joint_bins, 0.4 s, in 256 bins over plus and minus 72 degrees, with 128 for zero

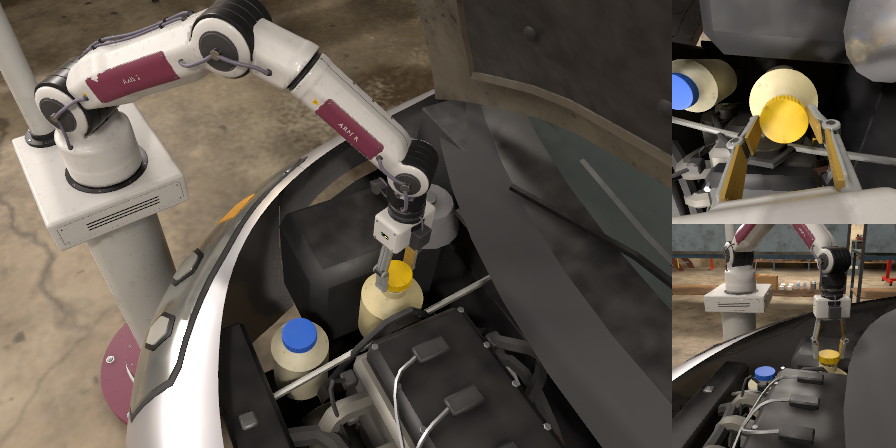R joints 53 55 71 0 53 -151, 408 -511 385, 1 -1 -100, 99 14 1, 67. Camera -57 -956 1229, 39 54 -75, 83 -55 3

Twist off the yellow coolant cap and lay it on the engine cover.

128 125 128 128 130 128 112
